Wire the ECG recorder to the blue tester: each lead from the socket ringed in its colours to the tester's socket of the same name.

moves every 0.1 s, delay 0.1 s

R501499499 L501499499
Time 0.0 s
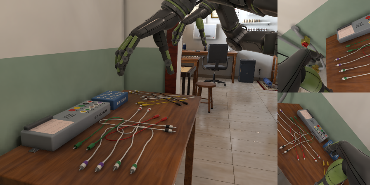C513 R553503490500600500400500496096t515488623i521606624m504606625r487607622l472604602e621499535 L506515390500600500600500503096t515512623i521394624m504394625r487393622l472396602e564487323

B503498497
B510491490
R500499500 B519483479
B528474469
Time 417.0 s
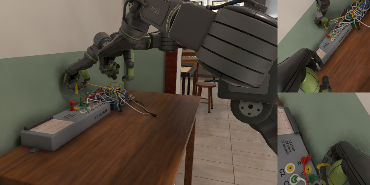C513 R439550479491599514403495477002t518533607i519555610m506546562r490543556l478542551e535501514 L488528414500600501576501435013t518473607i518433608m506456574r490460566l479461560e535500330

hold
hold
R501501501
R500504501501500501500
R500509501502500502500
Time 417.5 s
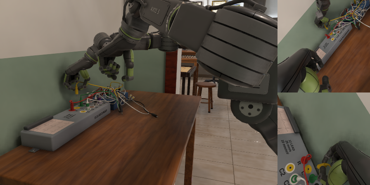C513 R439551479491599514403495477002t518533607i519555610m506546562r490543556l478542551e535501514 L488528415500600501576501435013t518473607i518433608m506456574r490460566l479461560e535500330

R500513501502500502500
R500515501e500515499
R501515501500500501500 Le500501500
R502512500e501510499
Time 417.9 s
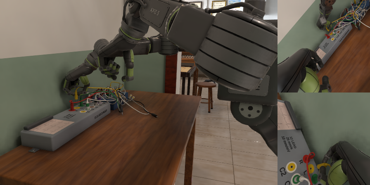C513 R439557479489598516403493477002t518533607i519555610m506546562r490543556l478542551e535505514 L488529415500600501576500435013t518473607i518433608m506456574r490460566l479461560e534501331

R501504501
R502506501
hold
hold
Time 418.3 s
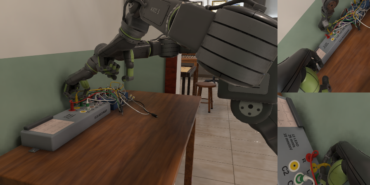C513 R438560479489598516403493477002t518533607i519555610m506546562r490543556l478542551e535508514 L488528415500600501576501435013t518473607i518433608m506456574r490460566l479461560e535500330

hold
R502500501
R502502501
R501504501499500500500
R501505500
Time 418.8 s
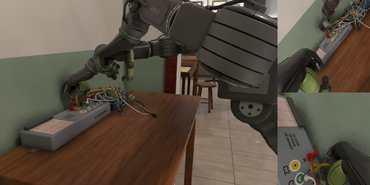C513 R439561479489598516403493477002t518533607i519555610m506546562r490543556l478542551e535508514 L488528415500600501576501436013t518473607i518433608m506456574r490460566l479461560e535500330

R502504500
R502502500
R501502501
hold
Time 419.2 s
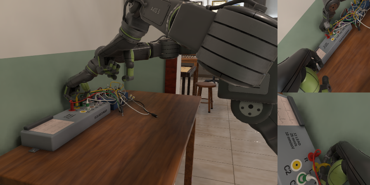C513 R439562479489598515403492477002t518533607i519555610m506546562r490543556l478542551e535509514 L488528415500600501576501435013t518473607i518433608m506456574r490460566l479461560e535500330

hold
hold
R501503500
R501506500
R501509501
